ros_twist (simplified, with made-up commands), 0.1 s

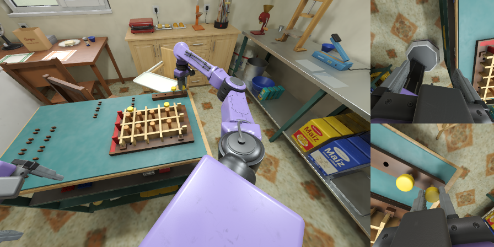R 526 -589 84, 0 0 -100, -5 -100 0, 30. L 369 111 251, 0 0 -100, 48 -88 0, 94. Base. Head -52 52. Camera 96 -60 561, 38 -49 -78, -79 -61 0

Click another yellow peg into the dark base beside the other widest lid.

right_twist: {linear: {x: -0.003, y: -0.003, z: 0.190}, angular: {x: 0.00, y: 0.00, z: 0.00}}
right_gripper: {position: 0.000}
left_twist: {linear: {x: 0.000, y: 0.000, z: 0.000}, angular: {x: 0.00, y: 0.00, z: 0.00}}
left_gripper: {position: 0.094}
cmd_vel: {linear: {x: 0.000, y: 0.000}, angular: {z: 0.00}}
head: {pan: 0.00, tilt: 0.00}
